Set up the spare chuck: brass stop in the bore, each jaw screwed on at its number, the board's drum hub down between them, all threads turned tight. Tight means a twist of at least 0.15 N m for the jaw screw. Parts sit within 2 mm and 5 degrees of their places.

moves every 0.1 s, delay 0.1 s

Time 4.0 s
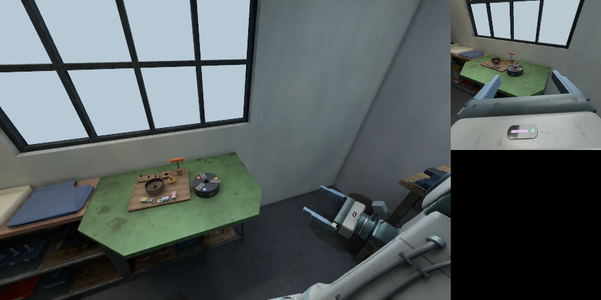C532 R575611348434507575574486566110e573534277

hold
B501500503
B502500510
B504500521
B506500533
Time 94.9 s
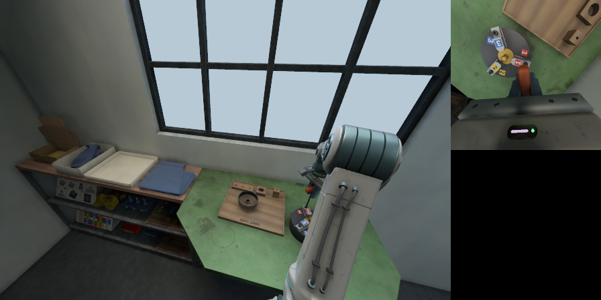C532 R598644380500600500460500592015e562541312

R500500500499439500500
R501500499499439500500
R500500500500439500500
R499500500500439500500
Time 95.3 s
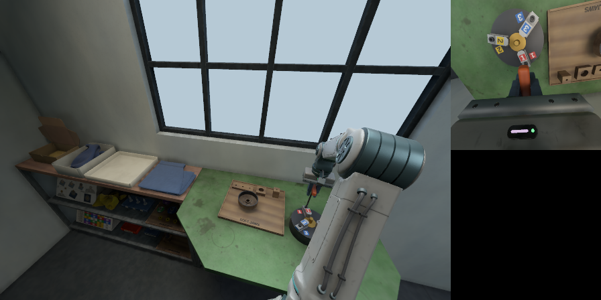C532 R598643380500600500404500528015e568542309

R500500500500439499500
R500500500500439499500e516504491
R500500499500439500500
R501500499500439500500
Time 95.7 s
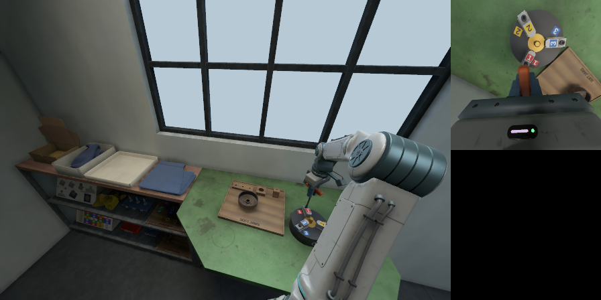C532 R598643380500600500417500444015e573543306

R501500500500439500500
R500500500500439499500
R500500500500439500500
R500500500500443500500
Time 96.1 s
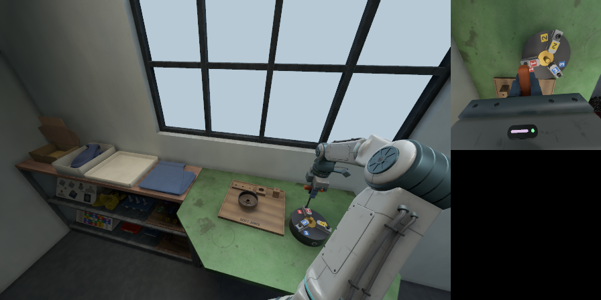C532 R598643380500600500490500401015e580545303

R500501500500463500500
R500503500e508504498
R499504500500499500500
R500504500500506500500
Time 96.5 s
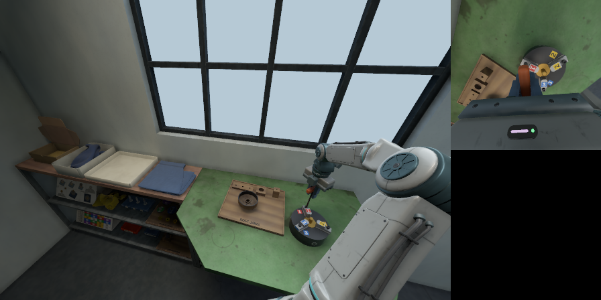C532 R598644380500600500543500410015e585548301

R500502500500526500500
R500501500499547500500
R500500500499559500500
R500500499500561499500
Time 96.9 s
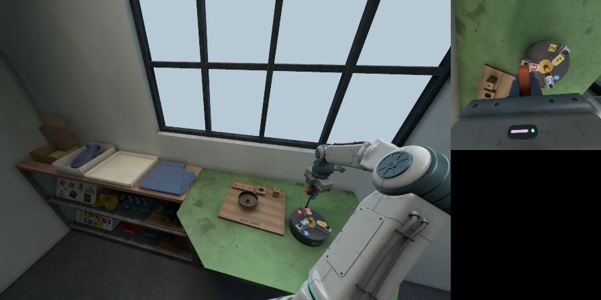C532 R598645381499600500510500400015e583547303

R500499499500562499500
R500499499500562500500
R500499500499562500500
R500500500499561500500e487497507
